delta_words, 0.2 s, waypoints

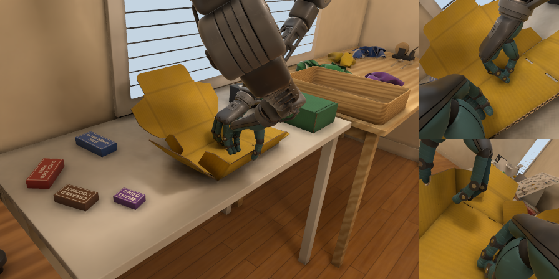R 72 515 978, -14 98 -11, -75 -18 -63, 0, tips 15 48 117, 25 49 125, 4 47 123, -12 51 122. L 119 471 849, 0 100 0, 75 0 -66, 43, tips 15 -18 124, 20 -75 125, 4 -77 125, -12 -77 122. Base. Camera 1271, 2 46 89, 100 -4 0

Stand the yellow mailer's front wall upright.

R right 1 down 6 away 1 tipaway 1t495492503i502503501m500503502r500500500 L left 17 down 32 away 13 tipaway 0 close 38t502469491i500517496m500509498r500507500 B500500500
